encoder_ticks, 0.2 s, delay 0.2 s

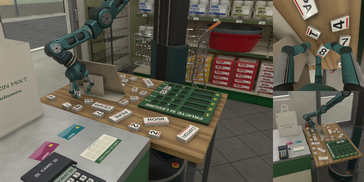R joints -11 45 29 16 -115 40, 487 81 49, -12 -17 -98, 91 -41 -4, 46, tips 0 -33 152, 26 15 153, -26 15 153. Torso joints 811. Base. Camera 777 1031 500, -49 -76 -42, -84 54 0
1927,2556,2383,2231,743,2505,46,0,-33,152,26,15,153,-26,15,153,811,0,0,2048

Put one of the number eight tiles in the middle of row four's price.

1705,2518,2469,2228,732,2896,31,0,-33,153,20,11,151,-20,12,151,811,0,0,2048
